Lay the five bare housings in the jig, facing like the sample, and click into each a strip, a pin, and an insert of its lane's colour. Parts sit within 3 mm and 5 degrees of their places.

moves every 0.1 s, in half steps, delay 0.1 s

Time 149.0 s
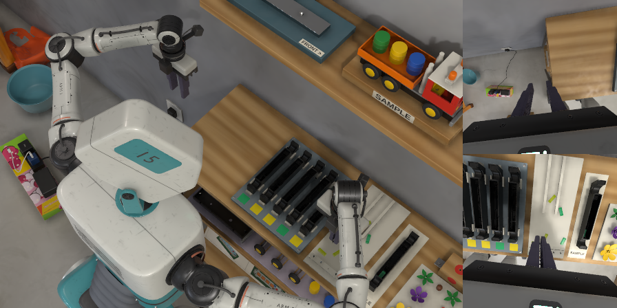C560 R565916430500600501571500430004e557854352 L458902538501600500574500433034e386855537

R522500605503498500500e514480599
R522502605503498500500e507484600
R523504604501498499500
R521512594501498499500
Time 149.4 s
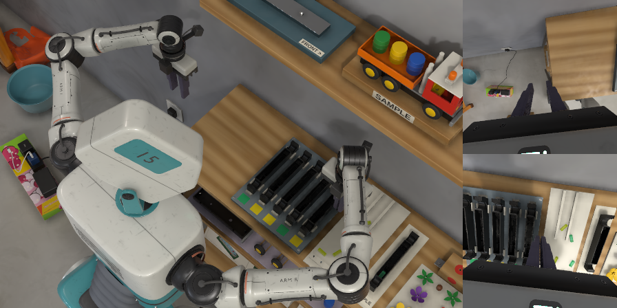C560 R569917454500600501573501431004e560850375 L458902538500600500574500433034e386855537

R518524577
R511528544
R505524513
R503514500
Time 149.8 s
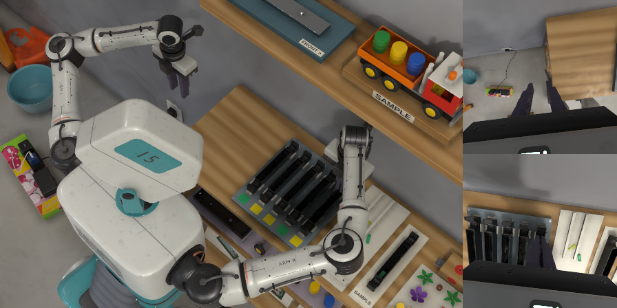C560 R572921468500600501573501432004e559852392 L458902538501600500574500433034e386855537

hold
R500500500500498500500
hold
hold
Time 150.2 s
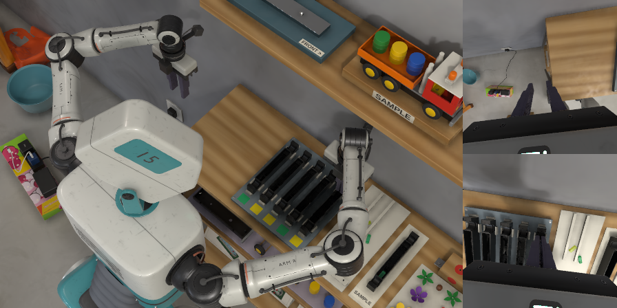C560 R572922467500600502574501432004e559853392 L458902538501600500574499433034e386855537

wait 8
R501500501501484501500
R502500504501468501500
R500500503500478500500
R497500500500492500500
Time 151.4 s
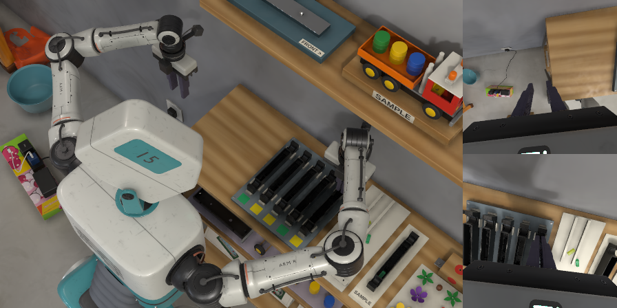C560 R572922468499600503581502442004e559854392 L458902538501600500574499433034e386855537

hold
hold
hold
hold
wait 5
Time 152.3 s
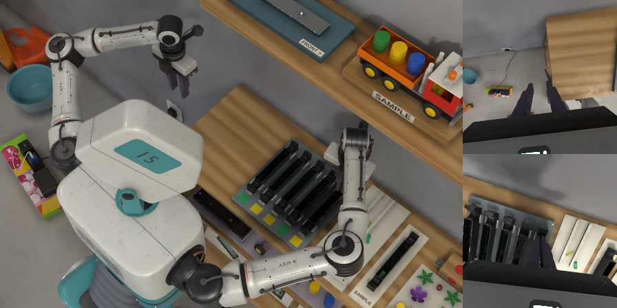C560 R572922468499600503583502445004e559854392 L458902538501600500574499433034e386855537

hold
hold
R500500500499500499500
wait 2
R500500500500498500500
hold
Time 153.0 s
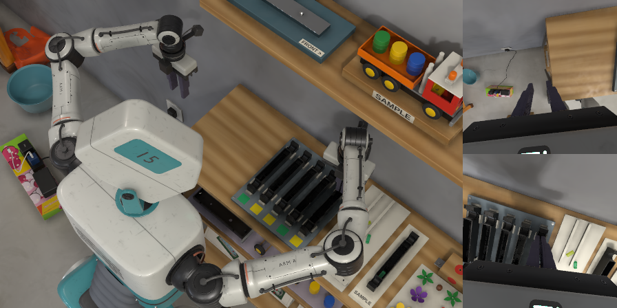C560 R572922468500600502583501445004e559854392 L458902538501600500574499433034e386855537

R500500500500500500500
hold
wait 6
R501500499500510500500
R501500499500516500500
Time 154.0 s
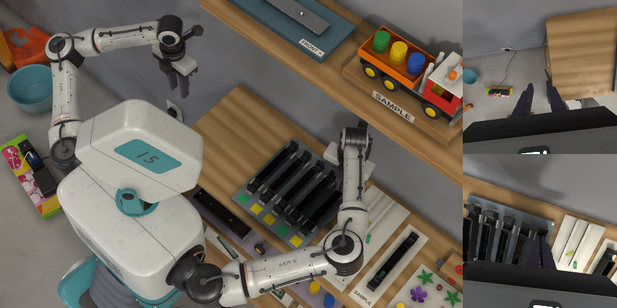C560 R572922468500600502584501445004e559854392 L458902538501600500574499433034e386855537

R500500500500512500500
hold
hold
hold
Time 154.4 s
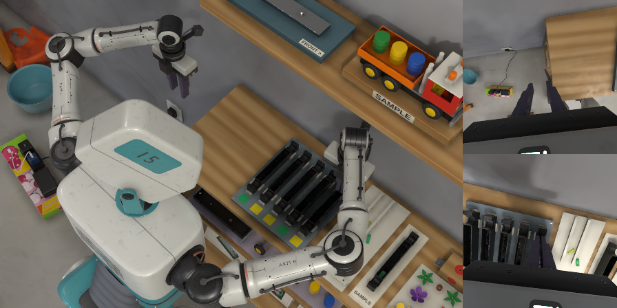C560 R572922468500600502579501438004e559854392 L458902538501600500574499433034e386855537

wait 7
R500500500500496500500
hold
R500500500500498500500
R500500500500498500500
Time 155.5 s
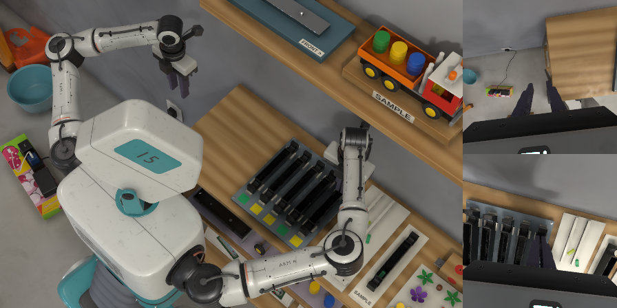C560 R572922468500600502580501440004e559854392 L458902538501600500574499433034e386855537

hold
hold
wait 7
R501498499497504494500e497488503
R501498499497508492500
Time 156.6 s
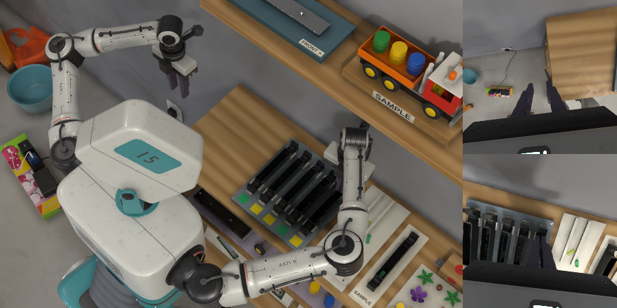C560 R572922468500600502580501441004e559854392 L458902538501600500574499433034e386855537

R500498500498506493500
hold
hold
hold
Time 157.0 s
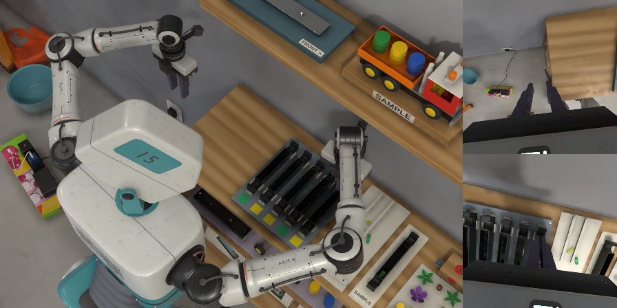C560 R572922467505600500578496437004e559852393 L458902538501600500574499433034e386855537

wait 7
R500502500500504503500
R500502500503508506500
hold
hold
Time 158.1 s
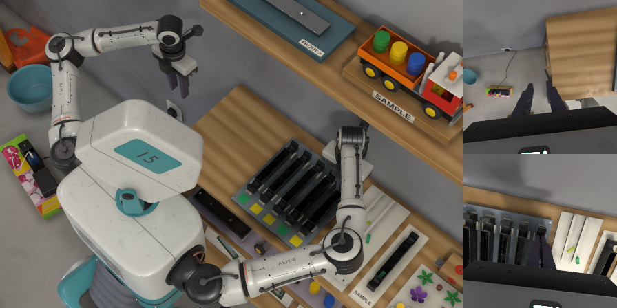C560 R572922468503600501576499435004e559852393 L458902538501600500574499433034e386855537

hold
hold
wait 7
R500500500500496500500
R499500501499490501500
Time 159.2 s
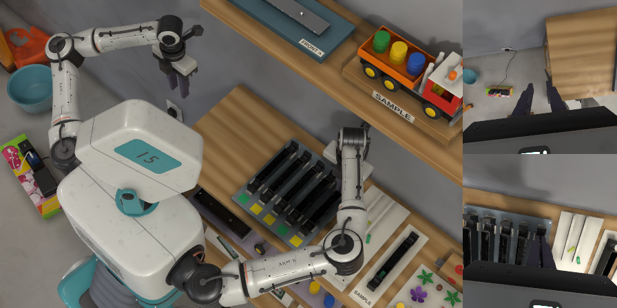C560 R572922467502600501576499435004e559852392 L458902538501600500574499433034e386855537

R499500501499488501500
R500500500499490501500
R501500499500494500500
hold
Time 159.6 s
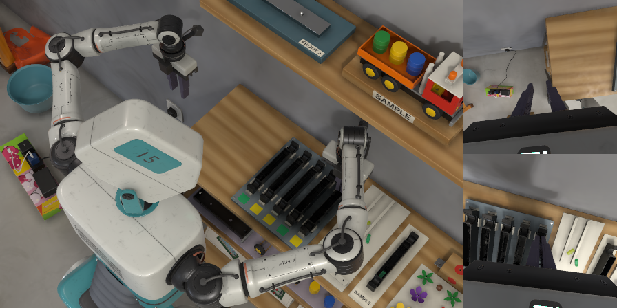C560 R572922468501600501581499441004e559853393 L458902538501600500574499433034e386855537

hold
hold
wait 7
R500498500500516500500
R501496499500528500500
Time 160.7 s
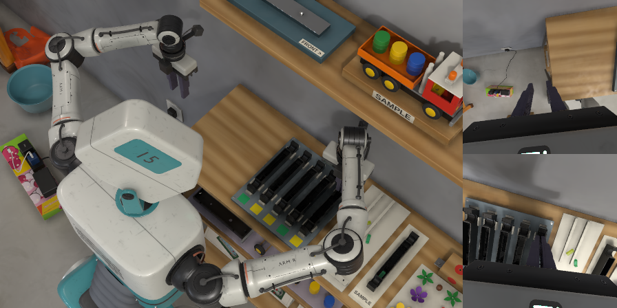C560 R572922468502600501581499442004e559853393 L458902538501600500574499433034e386855537

R501500499500520500500
R500504500
R500504500
hold
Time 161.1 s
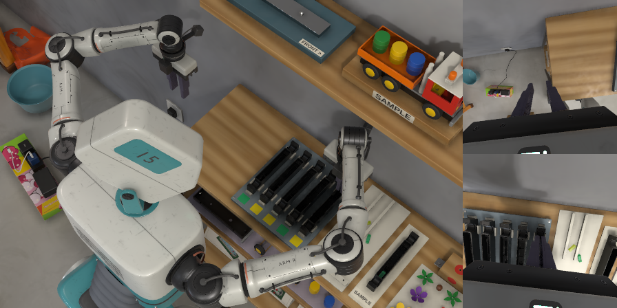C560 R572922467502600501572499431004e559853393 L458902538501600500574499433034e386855537

hold
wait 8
R500500500500498500500
R500500500500496500500
hold
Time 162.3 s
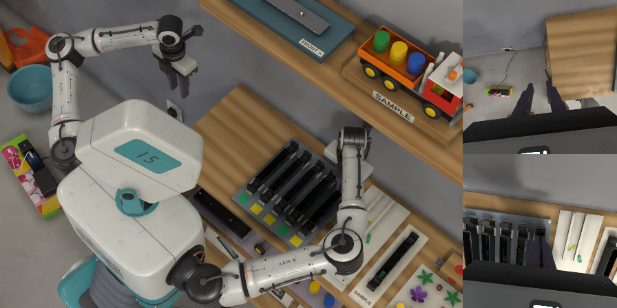C560 R572922467502600501573499432004e559853393 L458902538501600500574499433034e386855537

hold
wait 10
R500500500500502500500
hold
hold
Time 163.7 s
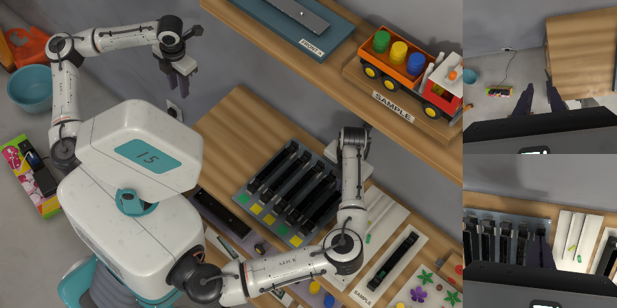C560 R572922467502600501573499432004e559853393 L458902538501600500574499433034e386855537

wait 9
R500500500500500500510
hold
hold
hold
hold
hold
